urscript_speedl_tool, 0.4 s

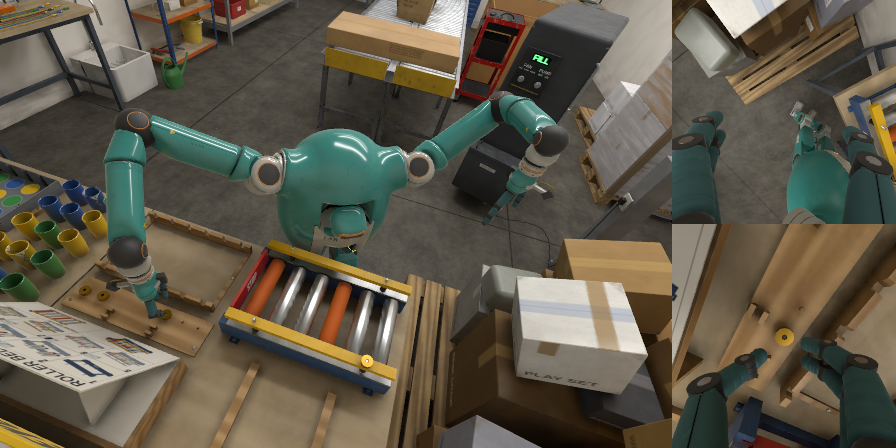R -381 846 423, 1 100 0, -30 0 96, 36, tips 0 -27 145, 12 26 147, -12 26 146. L 556 593 650, 0 100 0, -78 0 -63, 126, tips 0 75 145, 12 -74 147, -12 -74 147. Base. Camera 930, 9 73 67, 99 -12 0

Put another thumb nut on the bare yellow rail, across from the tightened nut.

speedl(in_tool([0.000, 0.000, 0.019, 0.00, 0.00, -0.01]), a=5) # right
rq_move(182) # right
set_thumb([0.000, 0.000, 0.000]) # right
set_index([0.000, 0.000, 0.000]) # right
set_middle([0.000, 0.000, 0.000]) # right
speedl(in_tool([0.000, 0.000, 0.000, 0.00, 0.00, 0.00]), a=5) # left
rq_move(0) # left
set_thumb([0.000, 0.000, 0.000]) # left
set_index([0.000, 0.000, 0.000]) # left
set_middle([0.000, 0.000, 0.000]) # left
set_base([0.000, 0.000, 0.000])
